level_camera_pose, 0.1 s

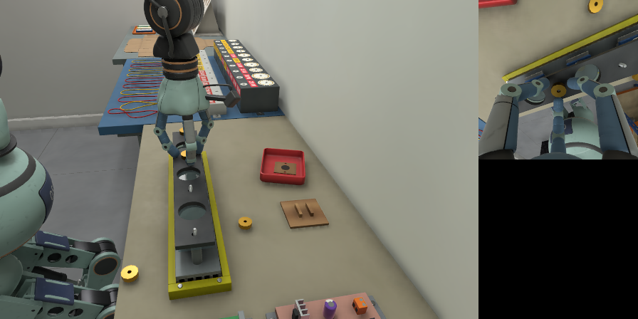R -96 313 536, 0 100 -1, -68 0 -73, 34, tips 0 -25 146, 22 13 146, -21 13 147. Base. Camera 414, 1 52 85, 100 -1 0
R476578384500600499432500427034t500500500i500500500m500500500 B500500500

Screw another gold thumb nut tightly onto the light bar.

R476577384501600500441500419034m500501499
